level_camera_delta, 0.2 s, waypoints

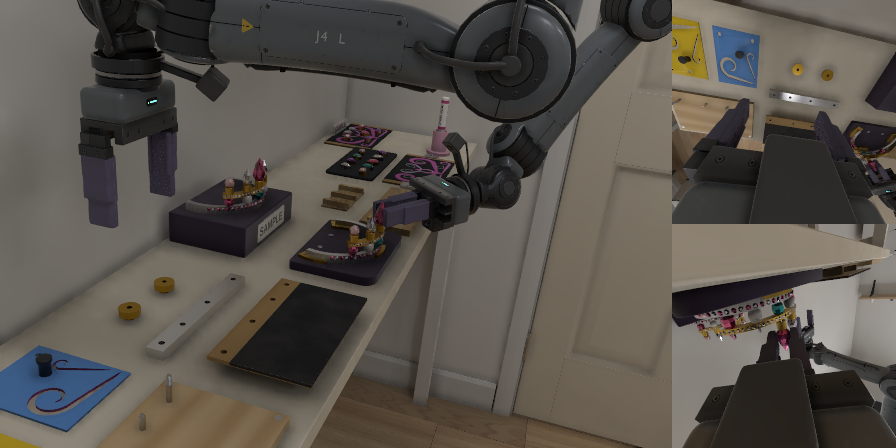R 102 350 896, -87 9 -48, 48 1 -88, 18. L -197 256 648, 0 100 0, 33 0 94, 94. Base. Camera 1247, 3 38 92, 100 -8 0

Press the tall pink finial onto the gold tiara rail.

R500502500500500500482 L500500500
